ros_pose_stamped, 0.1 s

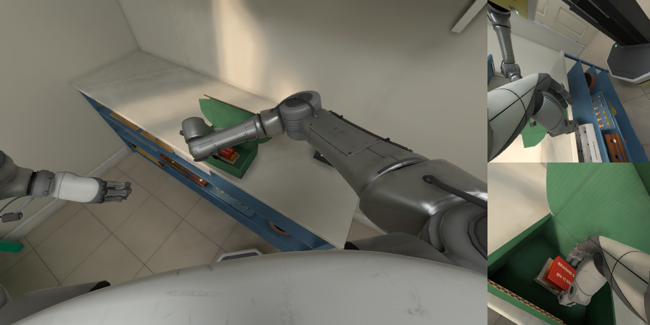R 628 16 855, -11 -14 -98, 79 -61 0, 66, tips 12 10 134, 25 92 135, 7 92 135, -12 93 131. L 405 357 977, 46 -18 -87, 36 93 0, 35, tips 14 -25 134, 25 -76 135, 6 -77 135, -11 -77 132. Base. Head -8 56. Camera 125 -7 1478, 55 -8 -83, -14 -99 0
right_pose: {position: {x: 0.6280, y: 0.0163, z: 0.8547}, orientation: {x: 0.894, y: 0.439, z: -0.079, w: 0.040}}
right_gripper: {position: 0.0663}
right_thumb: {thumb_x: 0.0119, thumb_y: 0.0096, thumb_z: 0.1337}
right_index: {index_x: 0.0246, index_y: 0.0922, index_z: 0.1354}
right_middle: {middle_x: 0.0067, middle_y: 0.0919, middle_z: 0.1350}
right_ring: {ring_x: -0.0118, ring_y: 0.0932, ring_z: 0.1315}
left_pose: {position: {x: 0.4049, y: 0.3571, z: 0.9766}, orientation: {x: 0.178, y: 0.950, z: -0.049, w: 0.253}}
left_gripper: {position: 0.0348}
left_thumb: {thumb_x: 0.0144, thumb_y: -0.0253, thumb_z: 0.1345}
left_index: {index_x: 0.0247, index_y: -0.0761, index_z: 0.1351}
left_middle: {middle_x: 0.0065, middle_y: -0.0766, middle_z: 0.1352}
left_ring: {ring_x: -0.0112, ring_y: -0.0765, ring_z: 0.1316}
base: {forward: 0.0000, left: 0.0000, turn_left: 0.000}
head: {pan: -0.140, tilt: 0.979}

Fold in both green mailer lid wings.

right_pose: {position: {x: 0.6280, y: 0.0152, z: 0.8547}, orientation: {x: 0.894, y: 0.439, z: -0.079, w: 0.040}}
right_gripper: {position: 0.0664}
right_thumb: {thumb_x: 0.0119, thumb_y: 0.0092, thumb_z: 0.1337}
right_index: {index_x: 0.0246, index_y: 0.0924, index_z: 0.1354}
right_middle: {middle_x: 0.0067, middle_y: 0.0921, middle_z: 0.1351}
right_ring: {ring_x: -0.0118, ring_y: 0.0934, ring_z: 0.1309}
left_pose: {position: {x: 0.4049, y: 0.3569, z: 0.9767}, orientation: {x: 0.178, y: 0.950, z: -0.049, w: 0.253}}
left_gripper: {position: 0.0347}
left_thumb: {thumb_x: 0.0145, thumb_y: -0.0254, thumb_z: 0.1345}
left_index: {index_x: 0.0247, index_y: -0.0762, index_z: 0.1351}
left_middle: {middle_x: 0.0065, middle_y: -0.0762, middle_z: 0.1355}
base: {forward: 0.0001, left: 0.0002, turn_left: 0.000}
head: {pan: -0.140, tilt: 0.976}
